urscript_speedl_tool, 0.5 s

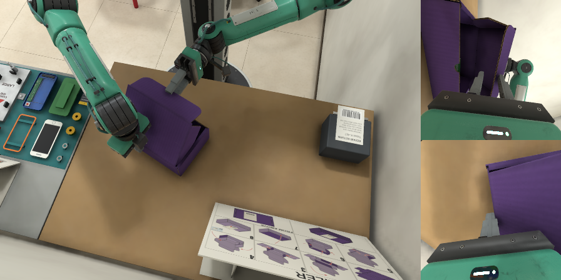R -217 807 308, 0 100 -1, 55 0 84, 0. L -118 729 440, -54 7 -84, -4 -100 -5, 34. Base. Camera 876, -1 93 38, 100 2 0

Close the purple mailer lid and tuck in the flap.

speedl(in_tool([0.000, -0.001, -0.001, 0.10, 0.01, -0.01]), a=5) # right
rq_move(255) # right
speedl(in_tool([-0.001, -0.031, 0.012, 0.83, 0.00, -0.01]), a=5) # left
rq_move(130) # left
set_base([0.000, 0.000, 0.000])
